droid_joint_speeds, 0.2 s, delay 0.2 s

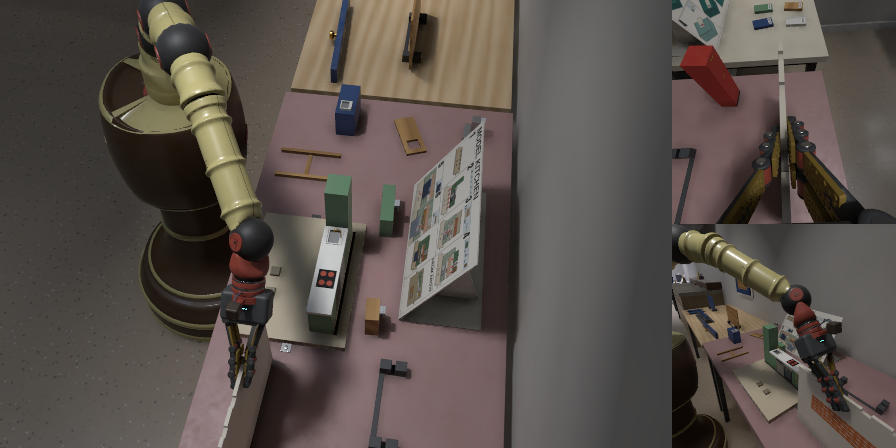R joints 69 45 19 53 -37 34 -122, 272 -893 208, -12 -62 -77, -98 20 -1, 7. Torso joints 219. Base. Camera 474 -1525 1511, -1 61 -79, 100 -2 -2

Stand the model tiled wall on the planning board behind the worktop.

[0.00, -0.05, -0.04, 0.02, 0.05, 0.05, -0.06, 1.00, 0.000, 0.000, 0.000, 0.00]
